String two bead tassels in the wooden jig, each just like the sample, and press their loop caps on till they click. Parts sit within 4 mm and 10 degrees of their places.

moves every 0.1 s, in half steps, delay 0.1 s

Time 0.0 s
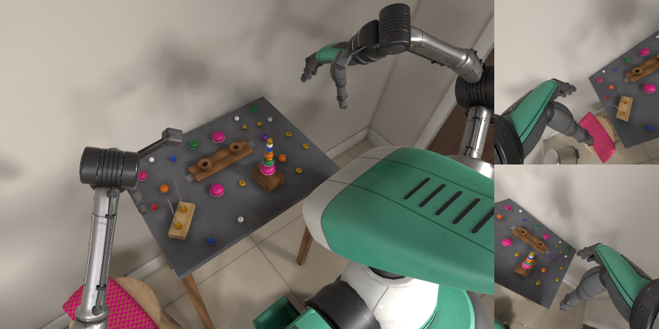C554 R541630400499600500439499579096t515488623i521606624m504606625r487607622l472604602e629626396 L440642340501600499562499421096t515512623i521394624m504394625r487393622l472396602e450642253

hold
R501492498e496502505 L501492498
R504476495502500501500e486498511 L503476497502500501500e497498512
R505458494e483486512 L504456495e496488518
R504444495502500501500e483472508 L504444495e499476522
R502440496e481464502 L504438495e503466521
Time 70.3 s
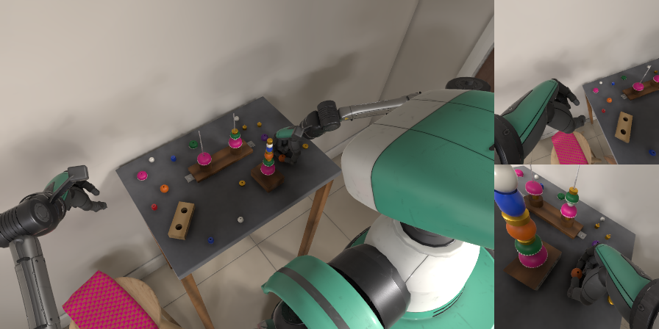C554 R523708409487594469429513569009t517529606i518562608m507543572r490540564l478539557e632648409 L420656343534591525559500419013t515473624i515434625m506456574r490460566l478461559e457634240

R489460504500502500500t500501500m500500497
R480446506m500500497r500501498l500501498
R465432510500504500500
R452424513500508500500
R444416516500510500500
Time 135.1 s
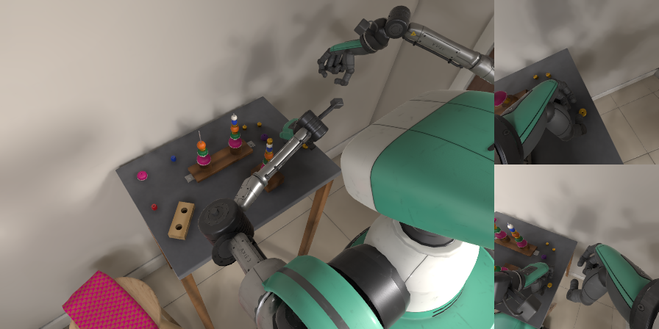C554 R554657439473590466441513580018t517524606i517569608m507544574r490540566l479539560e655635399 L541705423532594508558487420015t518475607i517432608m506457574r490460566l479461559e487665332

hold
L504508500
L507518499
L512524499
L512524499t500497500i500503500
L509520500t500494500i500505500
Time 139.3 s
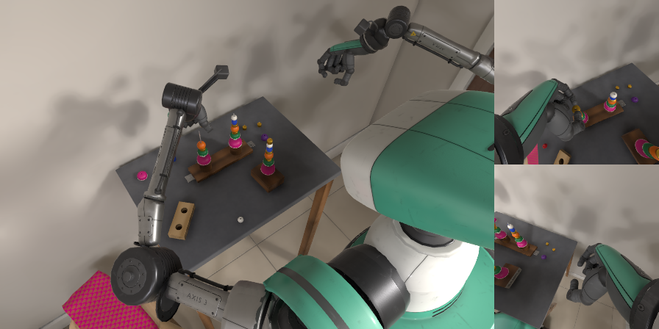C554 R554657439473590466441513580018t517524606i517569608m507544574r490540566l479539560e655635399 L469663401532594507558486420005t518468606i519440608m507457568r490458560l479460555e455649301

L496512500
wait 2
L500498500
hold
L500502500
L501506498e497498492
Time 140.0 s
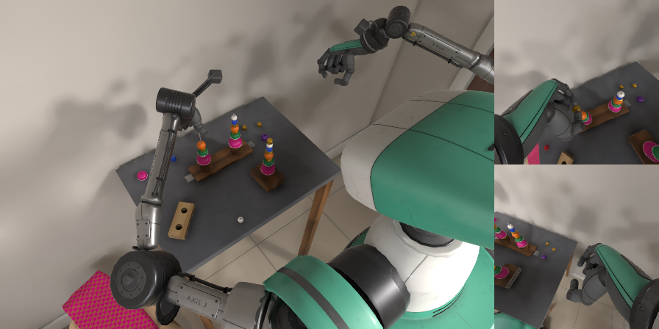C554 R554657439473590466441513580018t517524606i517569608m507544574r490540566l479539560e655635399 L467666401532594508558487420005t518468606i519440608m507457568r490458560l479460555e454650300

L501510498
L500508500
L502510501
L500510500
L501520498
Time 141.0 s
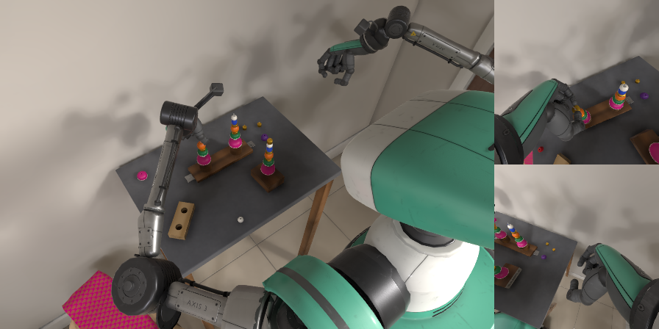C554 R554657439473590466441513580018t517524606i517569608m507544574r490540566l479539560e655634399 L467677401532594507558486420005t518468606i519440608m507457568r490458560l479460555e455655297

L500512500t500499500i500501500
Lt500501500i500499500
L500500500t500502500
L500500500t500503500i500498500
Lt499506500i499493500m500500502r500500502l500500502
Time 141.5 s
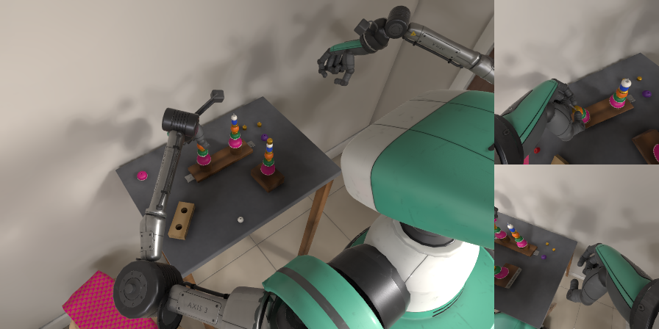C554 R554657439473590466441513580018t517524606i517569608m507544574r490540566l479539560e655634399 L467679401532594508558487420006t518469606i518440608m507457568r490458560l479460555e455655296

Lt500504500i499493500m500500504l500501502
Lm500500505r500500503l500501504
L498496499
L493488497500498500500m500500502r500500502
L485484495500494500500t500499500i500501500m500500502r500500502l501500501
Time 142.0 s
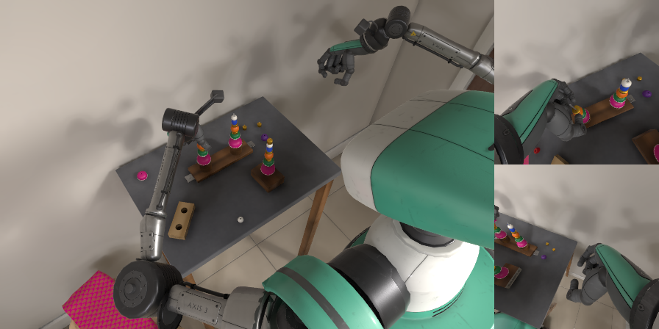C554 R554657439473590466441513580018t517524606i517569608m507544574r490540566l479539560e655634399 L467679401532594508558486420014t517474606i518432608m507457573r490459563l478461559e455655296

L473490492500490500500
L459504492500484500500r500501501
L447524496500476500500r500501501
L441542504500470500500
L436556515500464500500
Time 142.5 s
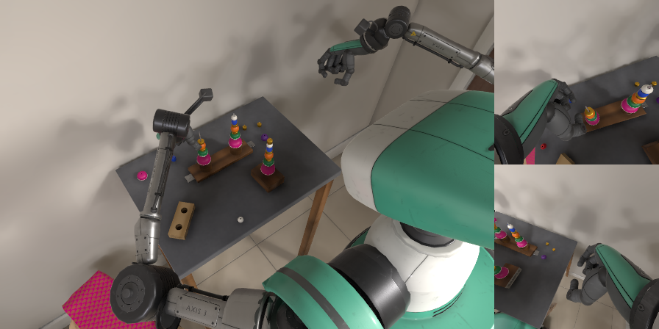C554 R554657439473590466441513580018t517524606i517569608m507544574r490540566l479539560e655634399 L459679400531594511567487427013t517473606i518433608m507457575r490459565l479461559e454655294

L437562522502462501500e508512512
L442564526502464501500
L451562526502468501500
L463558523500472500500
L476552520499480502500
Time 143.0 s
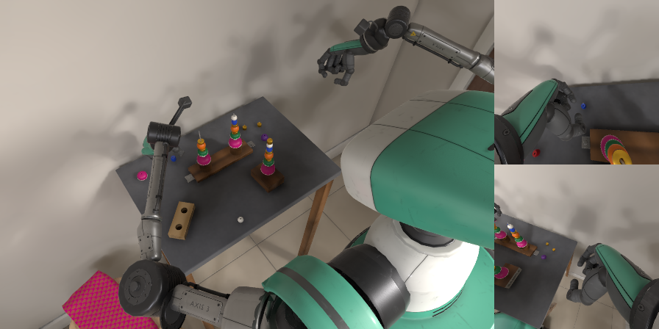C554 R554657439473590466441513580018t517524606i517569608m507544574r490540566l479539560e655635399 L443695405527594521586486451013t517473606i518433608m507457575r490460566l479461559e456659298

L489538515501488503500
L498526508
hold
L502504501500500500500
hold
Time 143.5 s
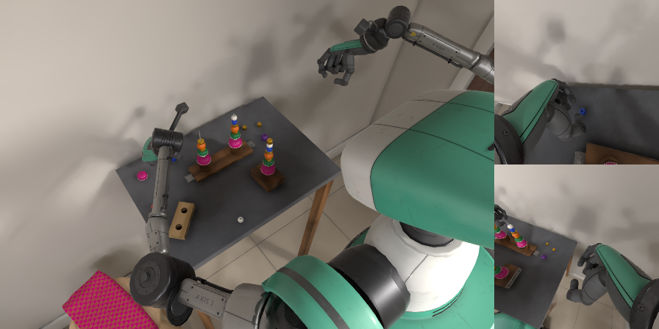C554 R554657439473590466441513580018t517524606i517569608m507544574r490540566l479539560e655634399 L440704408524594523591487460013t517473606i518433608m507457575r490460566l479461559e459662302

hold
L504506502
L505516504
L508524506
L508526506t500497500i500503500
L506522505t500495500i500505500
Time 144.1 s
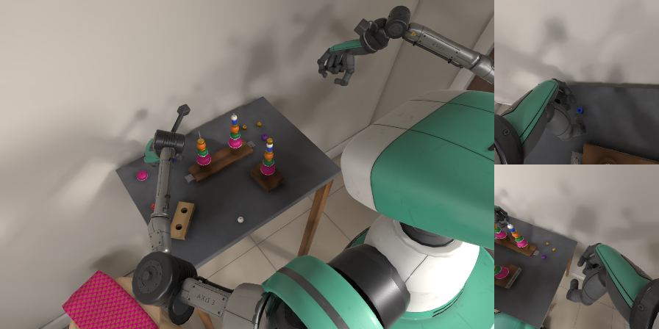C554 R554657439473590466441513580018t517524606i517569608m507544574r490540566l479539560e655635399 L441707409524594523591487460013t517473606i518433608m507457575r490460566l479461559e460663303

L503514503i500505500
Li501505500
L500502500t500498500i501505500
Li501505500
Li500503500
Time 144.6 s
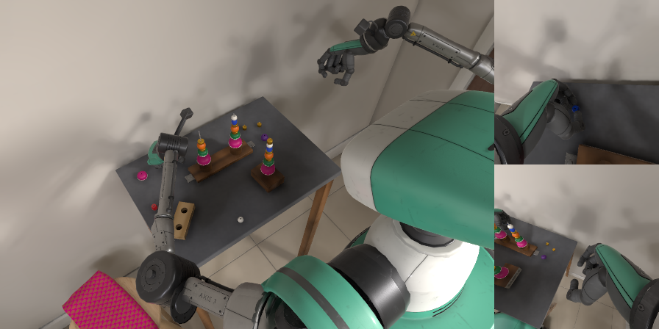C554 R554657439473590466441513580018t517524606i517569608m507544574r490540566l479539560e655634399 L441711410524594523591487460004t517468606i518441608m507457575r490460566l479461559e461664303

Lt500500499i500502499m500500499r500500499
Lt500499498i500502498m500500497r500500497l500500498
L501498498t500497499i500504498
L501488498m500500497r500500497l500500497
L503474499500502500500m500500497r500500497
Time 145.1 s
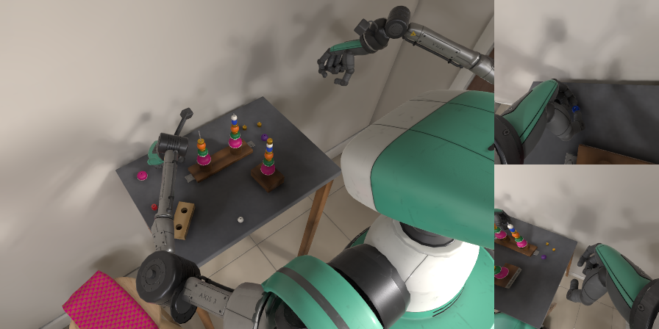C554 R554657439473590466441513580018t517524606i517569608m507544574r490540566l479539560e655635399 L441711410524594523591487460003t518468606i518442608m507457572r490460563l479461558e461664303

L509454495500506500500e487480494
L516434490500512500500i501504498m500500497r500499498l500499498
L524416482500520500500
L534404478500528500500
L542400475500532500500
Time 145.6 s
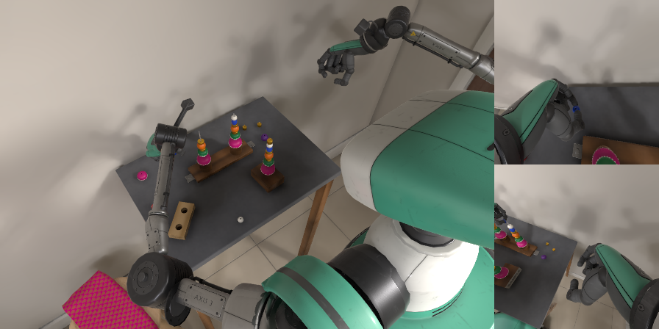C554 R554657439473590466441513580018t517524606i517569608m507544574r490540566l479539560e655635399 L445695407526594521586487450003t518467607i518442609m507457568r490459560l478460554e457658300

L544398476500532500500
L548402478498532499500e487464494
L550406481498532499500e491462500
L551420486498530499500
L550438492498524499500
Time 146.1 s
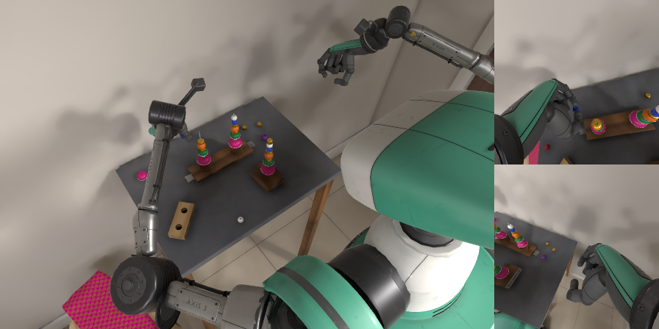C554 R554657439473590466441513580018t517524606i517569608m507544574r490540566l479539560e655634399 L458670402530594513569487429003t518467607i518442609m507457567r490459560l478460554e454650298

L543462498499520497500
R500500500 L535480501501516498500
L520500500
L511510501500504500500
L503510499
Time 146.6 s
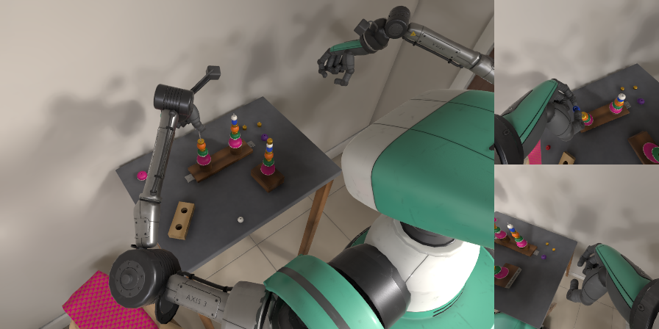C554 R554657439473590466441513580018t517524606i517569608m507544574r490540566l479539560e655634399 L466664401532594508559487420003t518467607i518442609m507457567r490459560l478460554e454649300

hold
hold
hold
L502502501
L503506499
L503510499
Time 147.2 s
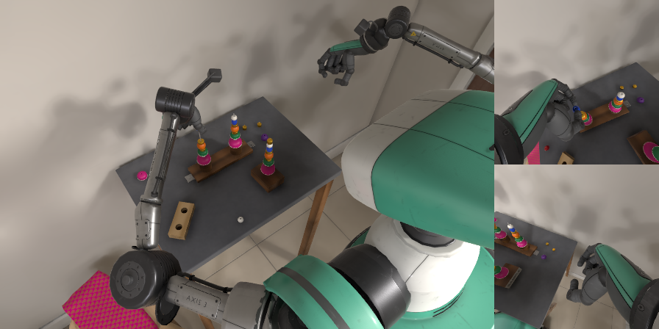C554 R554657439473590466441513580018t517524606i517569608m507544574r490540566l479539560e655634399 L467665401532594508558487420003t518467607i518442609m507457567r490459560l478460554e454650300

L500510500
L500510500
L500510500
L501516498
L501522498
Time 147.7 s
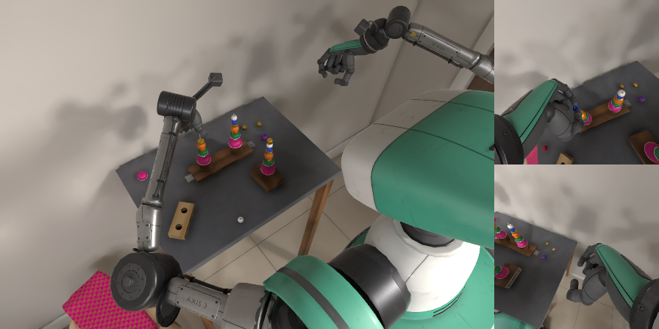C554 R554657439473590466441513580018t517524606i517569608m507544574r490540566l479539560e655634398 L467669401532594508558487420003t518467607i518442609m507457567r490459560l478460554e455651299

L500530500
L500534500
L500530500
L500520500i501503498
L500510500t500499500i500501500
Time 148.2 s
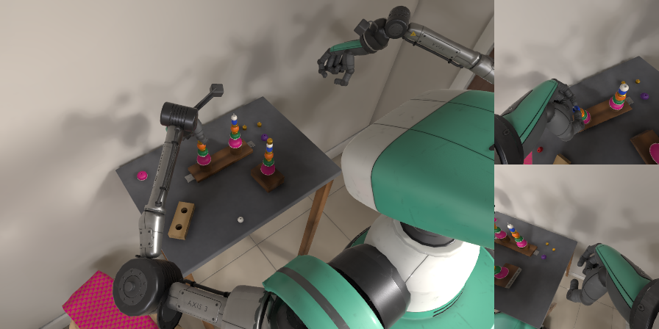C554 R554657439473590466441513580018t517524606i517569608m507544574r490540566l479539560e655634399 L467676401532594508558487420003t518467607i518442609m507457567r490459560l478460554e455654297

L500504500t500501500i500499500
Lt500502500
Lt500503501i500498500
L501500498t500503500i499497500
Lt500506501i499493500m500500502r500500502l500500501
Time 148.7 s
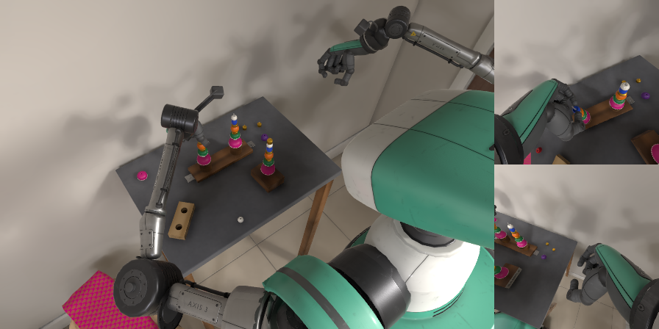C554 R554657439473590466441513580018t517524606i517569608m507544574r490540566l479539560e655634399 L467677401532594508558487420006t518470607i518440609m507457567r490459560l478460554e455655297

Lt500504500i499494499m500500504r500501503l500501502
Lt500501499m500500505r500502503l500501504
L498496499m500500504r500501503
L494486495l501500502
L487482485r500500502l501500502
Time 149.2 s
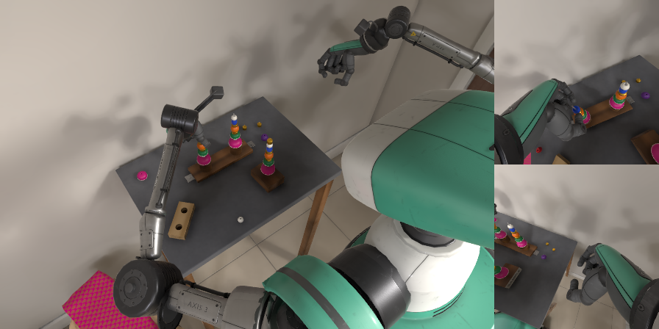C554 R554657439473590466441513580018t517524606i517569608m507544574r490540566l479539560e655634399 L466676401532594508558487420013t518473606i517433608m507457573r490460564l478461558e455654297

L484484468500502500500m499500501r500500502
L487496452500504500500
L495512438500506500500e483500437
L510528430500508500500
L530540426498508499500
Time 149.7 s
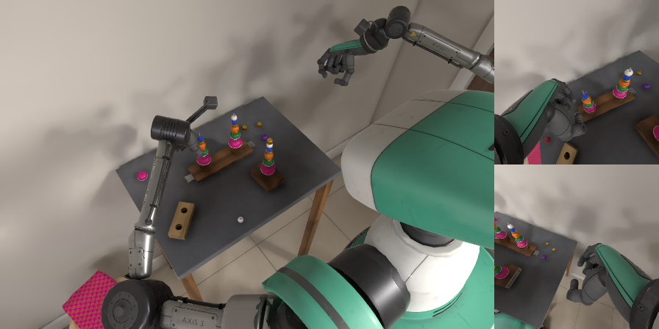C554 R554657439473590466441513580018t517524606i517569608m507544574r490540566l479539560e655635399 L465677388532594507555488418013t518473606i517433608m506457574r490460566l479461560e452654284

L545546426498508499500
L553552427498510499500
L556554431501510498500
L558554432501510498500
L557554434498508499500
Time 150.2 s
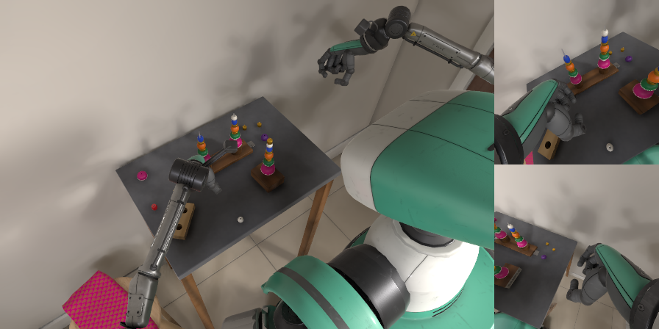C554 R554657439473590466441513580018t517524606i517569608m507544574r490540566l479539560e655635399 L477688372533594505549488414013t518473606i517433608m506457574r490460566l479461560e452656268

L553552441498508499500
L548548452498508499500
L539542463
L530536474500504500500
L517528486
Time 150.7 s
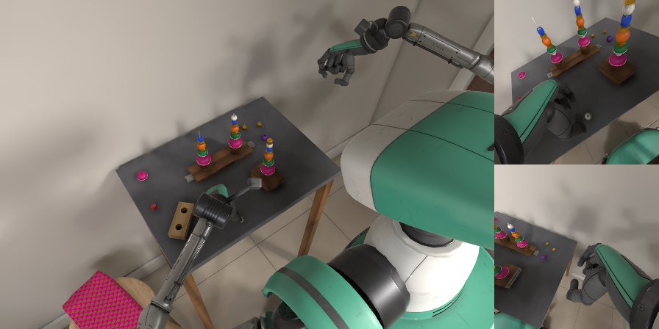C554 R554657439473590466441513580018t517524606i517569608m507544574r490540566l479539560e655635399 L490701359533594502544487411013t518473606i517433608m506457574r490460566l479461560e454655256

L510520493
hold
L502502501
hold
hold
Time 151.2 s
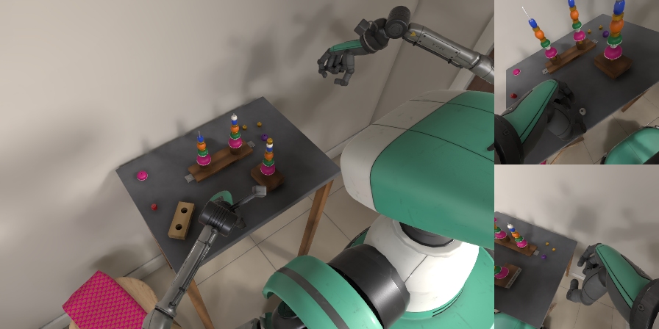C554 R554657439473590466441513580018t517524606i517569608m507544574r490540566l479539560e655635399 L492704358533594502543487411013t518473606i517433608m506457574r490460566l479461560e455656255

L503508499
L506518501e501502503
L508526502
L508526502t500497500i500503500
L509522500t500495500i501505500
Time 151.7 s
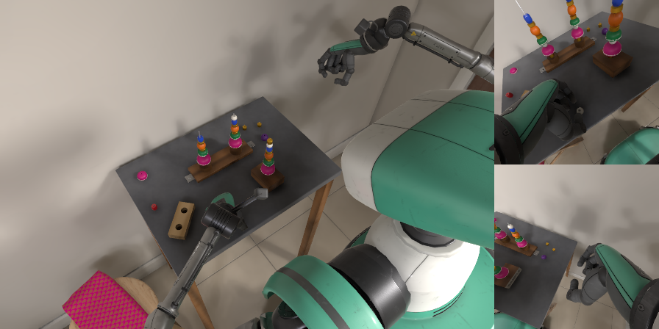C554 R554657439473590466441513580018t517524606i517569608m507544574r490540566l479539560e655634398 L493708358533594502543487411013t518473606i517433608m506457574r490460566l479461560e455657255

L507514499i501505500
Li501505500
Li500505500
Lt500499500i500505500
L500500500t500498500i500505500
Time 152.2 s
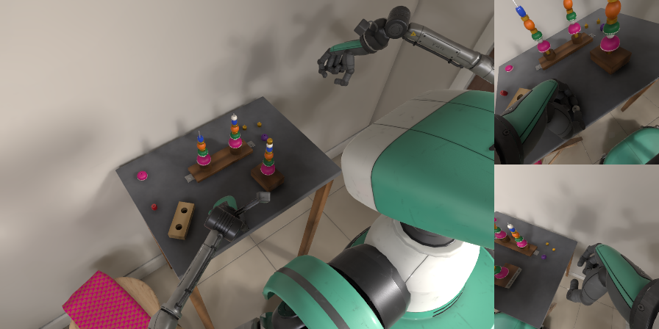C554 R554657439473590466441513580018t517524606i517569608m507544574r490540566l479539560e655634399 L494711358533594502543487411004t518468606i518440608m506457574r490460566l479461560e455659256

Lt500501500i500501499
Lt500499499i500502498m500499498r500499498l500500498
L500498500m501500497r500500497l500500497
L500488500t500497499i500503499r500500497
L498474504m500500497r500500497l500499498
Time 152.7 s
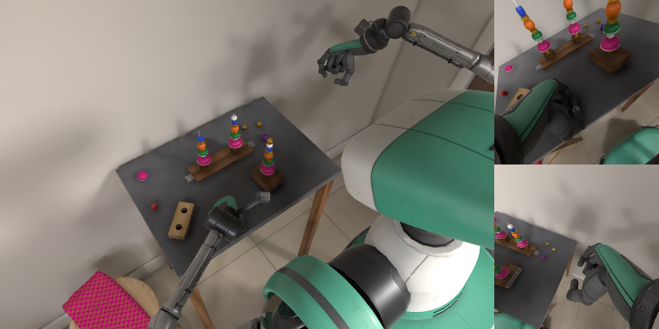C554 R554657439473590466441513580018t517524606i517569608m507544574r490540566l479539560e655634399 L494711358533594502544487411003t518467606i518442608m506457572r490460564l479461558e455659256

L492456514500498500500l500499498
L483440527500496500500r500499498
L472424542500494500500m500500499
L464416554500494500500
L461412561500492500500
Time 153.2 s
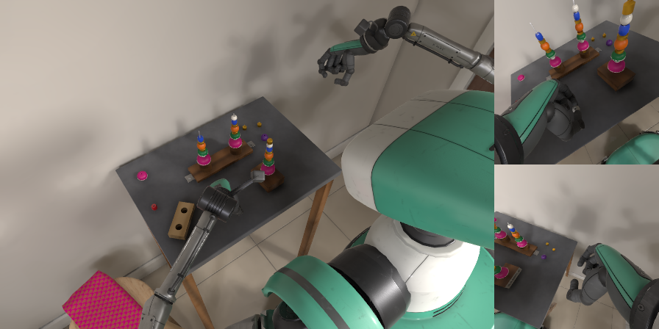C554 R554657439473590466441513580018t517524606i517569608m507544574r490540566l479539560e655634399 L489696365533594504546487412002t518467606i518442608m506456569r490459561l478460555e454658260

L459414565500492500500
L459414565500492500500e492484575
L458416567500492500500
L457420570500492500500
L457426575500490500500
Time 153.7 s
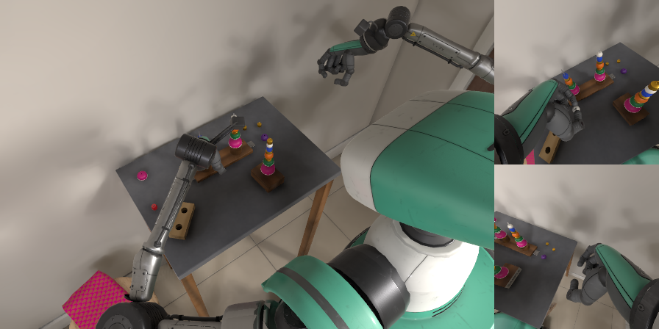C554 R554657439473590466441513580018t517524606i517569608m507544574r490540566l479539560e655635399 L477673383533594506553486416002t518467606i518442608m506456569r490459561l478460555e451654283

L458442573502492501500
L462458568502492501500
L469478558501494503500
L476496544501494503500
L486510526i501504498m500500499l500500499
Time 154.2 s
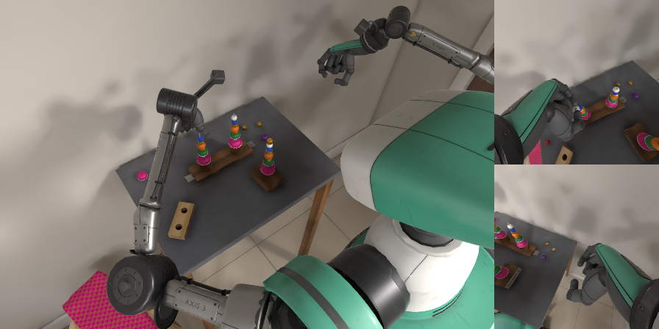C554 R554657439473590466441513580018t517524606i517569608m507544574r490540566l479539560e655635399 L468663399533594507557486419002t518467606i518442608m506456569r490459561l478460555e454650298

L492516514i501503498
hold
hold
L501500498
hold
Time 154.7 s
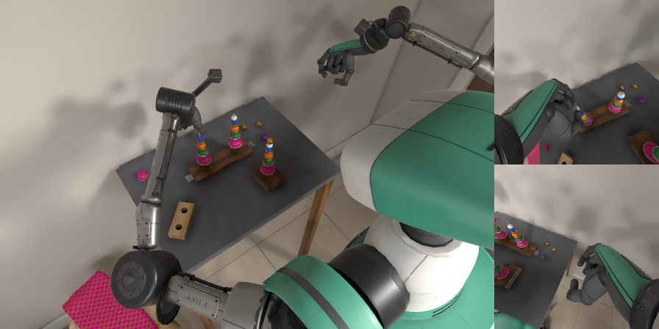C554 R554657439473590466441513580018t517524606i517569608m507544574r490540566l479539560e655635399 L467665401532594508558487420002t518467606i519442608m506456568r490459561l478460554e455651300

L500502500
L501506498
L502510496
L501510498
L500510500
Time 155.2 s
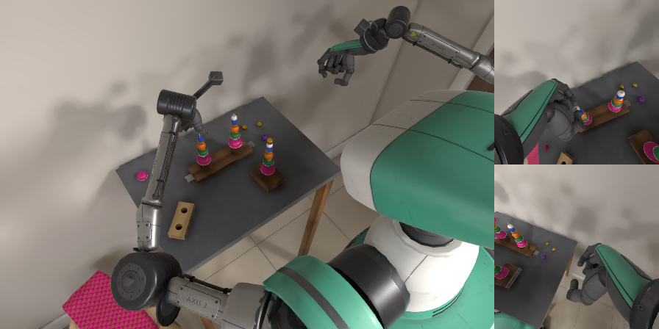C554 R554657439473590466441513580018t517524606i517569608m507544574r490540566l479539560e655635399 L467667401532594508558487420002t518467606i519442608m506456568r490459561l478460554e455651299

L500510500
L500510500
L500514500
L501520498
L501522498
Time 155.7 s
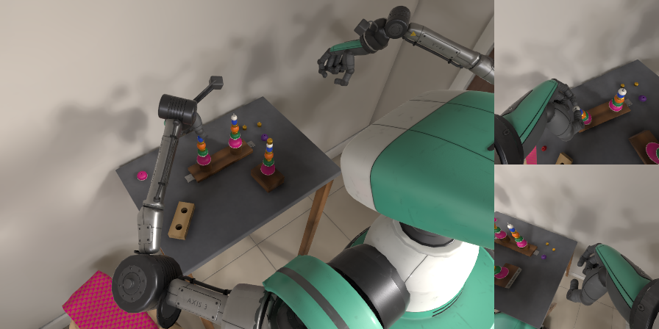C554 R554657439473590466441513580018t517524606i517569608m507544574r490540566l479539560e655635399 L467670401532594508558487420002t518467606i519442608m506456568r490459561l478460554e455652299

L500518500i500502499e499502493
L500510500t500499500i500501500
L500504500t500501500i500499500
Lt500502500i500499500
Lt500503501i500498500
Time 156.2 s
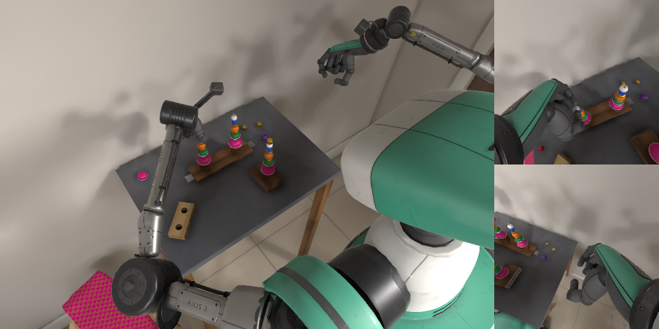C554 R554657439473590466441513580018t517524606i517569608m507544574r490540566l479539560e655634399 L467674401532594508558487420003t518467606i519441608m506456568r490459561l478460554e455653297

Lt500503501i500497500
Lt500506501i499493500m500500501r500500501l500500501
Lt500504500m500500504r500500502l500500502
Lt500502499i499496499m500500505r500501503l500500503
Li500498500r500500502l500500501
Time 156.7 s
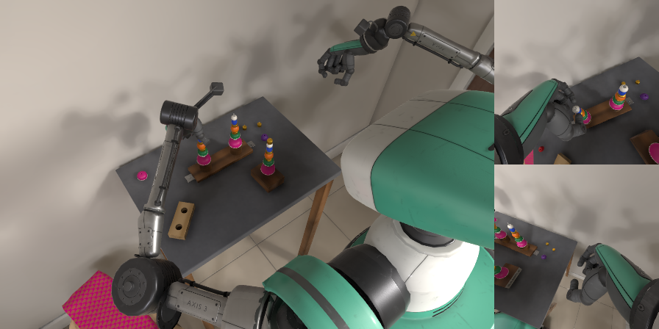C554 R554657439473590466441513580018t517524606i517569608m507544574r490540566l479539560e655634399 L467674401532594508558487420013t518474607i518434608m506457570r490459562l478460556e455653297

Lt500503505i499494507m500500508l501501501
Lt500515515i501481516m499494526r500499501
Lt500528517i501469515m498471546r500500502
Lt501530510i506471507m498449542l500500502
Lt499522502i506485501m499452524
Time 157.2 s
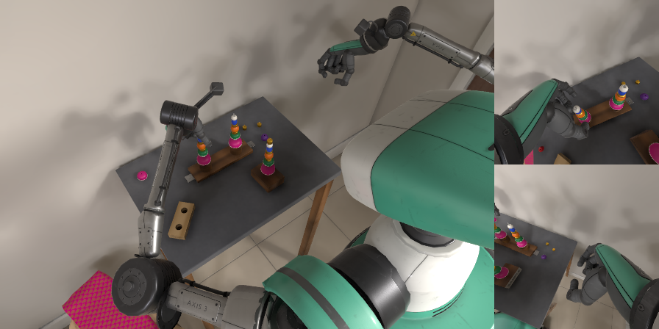C554 R554657439473590466441513580018t517524606i517569608m507544574r490540566l479539560e655634399 L467674401532594508558487420056t518495624i518406625m503441612r491459565l479461558e455653297

Lt497511499i505494499m503466505r499500501
Lt497505499i502497499m502483500
hold
Li500499500
L500496500t500496501i500508501m501505500
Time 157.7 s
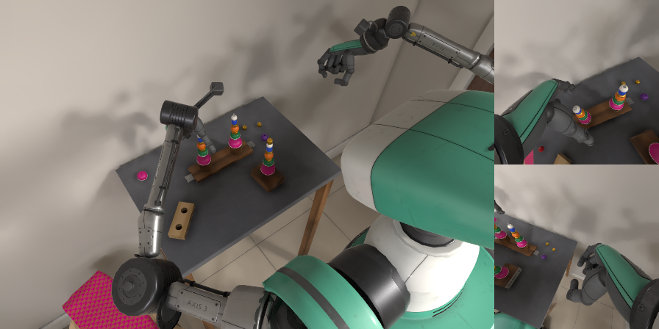C554 R554657439473590466441513580018t517524606i517569608m507544574r490540566l479539560e655634399 L467674401532594508558487420096t515512623i524394624m506394625r490459566l478461559e455653297

L500486500t500491501i500514501m500511500
L505476504501500503500t500488501i500514501m500512500
L514474517501500507500t500488500i500512500m500512500
L522478530502502510500t500489500i500512500m500512500
L525486538501502512500t500489500i500511500m500512500
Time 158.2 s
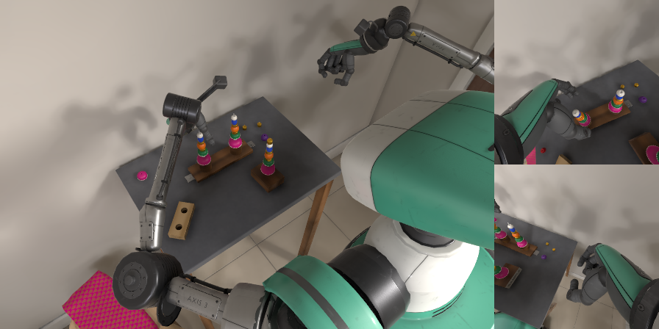C554 R554657439473590466441513580018t517524606i517569608m507544574r490540566l479539560e655634399 L468670404529595509559489420070t515497625i524413626m506410625r490459566l478461559e455652300

L525494542501500512500t500488500i500512500m500512500
L523502546501500512500t500489500i500512500m500512500
L519508546502500510500t500490500i500512500m500512500
L514512546502500510500t500490500i500506500m500511500
L515514544502500510500t500490500i500504500m500505500
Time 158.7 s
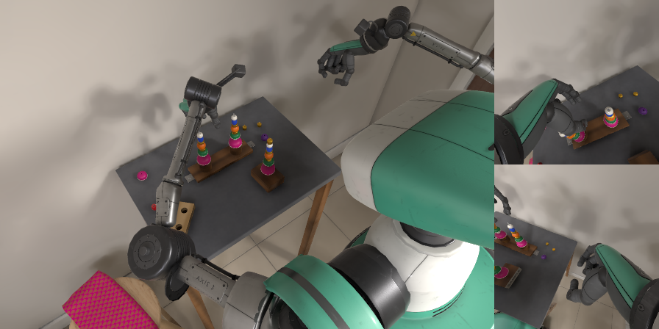C554 R554657439473590466441513580018t517524606i517569608m507544574r490540566l479539560e655634399 L473670415520598509559495419035t515480625i524432626m506429626r490459566l478461559e460650311

L515516544501500512500t500499499i500503499
L516520542500500509500t500500499i500501500m500501500
L518522541498500508500t500499500i500501500
L520524538498500508500t500494500i500502500m500503499r500500499l501500499
L523524537497500507500r500500497l501500497
